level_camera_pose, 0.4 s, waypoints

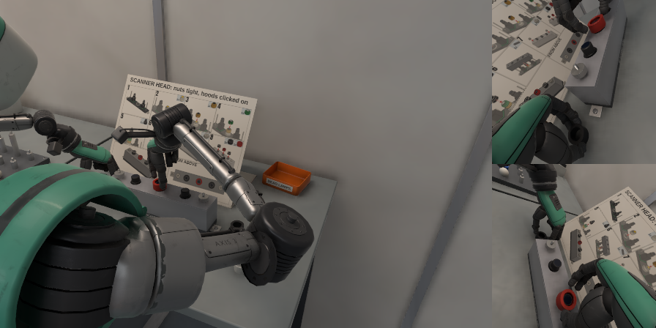R -188 493 768, 1 100 -1, -41 1 91, 39, tips 15 20 124, 23 73 125, 7 74 125, -10 40 66, -22 39 59. L -373 580 858, 1 100 0, -92 0 -39, 25, tips 15 -26 124, 24 -66 126, 5 -66 125, -10 -43 55, -22 -42 51. Base. Camera 598, 3 50 87, 100 -5 0
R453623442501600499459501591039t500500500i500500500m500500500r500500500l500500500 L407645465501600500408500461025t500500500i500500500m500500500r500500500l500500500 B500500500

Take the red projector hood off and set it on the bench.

R453625442500600500459500591027t500506500i500494500m500494500l500500499 L407645465500600500408500461010t502477492i498514495m500510496r500500501
